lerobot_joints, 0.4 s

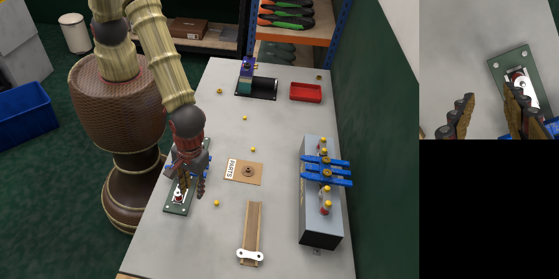R joints 51 25 31 79 0 45 -117, 431 -486 896, 0 0 -100, -92 40 0, 39. Torso joints 222. Base. Camera 562 -969 1623, -11 69 -72, 99 16 0
{"j1.pos": 50.5, "j2.pos": 25.5, "j3.pos": 31.4, "j4.pos": 78.6, "j5.pos": 0.0, "j6.pos": 44.5, "j7.pos": -117.0, "grip.pos": 30, "t1.pos": 221.9, "forward.pos": 0.0, "left.pos": 0.0, "turn_left.pos": 0.0}

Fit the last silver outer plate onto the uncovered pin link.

{"j1.pos": 49.4, "j2.pos": 33.4, "j3.pos": 27.4, "j4.pos": 69.4, "j5.pos": 0.2, "j6.pos": 49.6, "j7.pos": -98.7, "grip.pos": 30, "t1.pos": 221.9, "forward.pos": 0.0, "left.pos": 0.2, "turn_left.pos": 0.0}
